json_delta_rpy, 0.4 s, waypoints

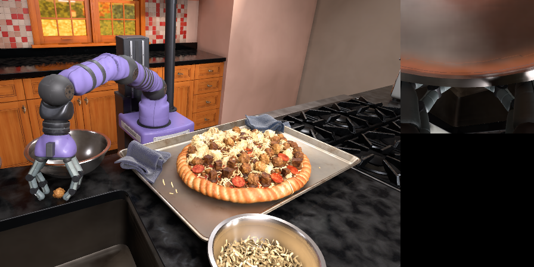R 559 -540 24, 20 -17 -96, 48 88 -5, 42, tips 18 -29 147, 18 29 146, -18 28 146, -18 -29 146. Camera 1247 -636 488, -72 56 -42, 59 81 7

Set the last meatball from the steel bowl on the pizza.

{"arm": {"position": {"x": 0.0, "y": 0.2, "z": 0.2}, "rotation": {"roll": 0.0, "pitch": -0.1, "yaw": 0.0}, "grip": 0.20, "thumb": {"thumb_x": 0.0, "thumb_y": 10.7, "thumb_z": 0.0}, "index": {"index_x": 0.0, "index_y": -10.1, "index_z": 0.0}, "middle": {"middle_x": 0.0, "middle_y": -10.1, "middle_z": 0.0}, "ring": {"ring_x": 0.0, "ring_y": 10.1, "ring_z": 0.0}}}
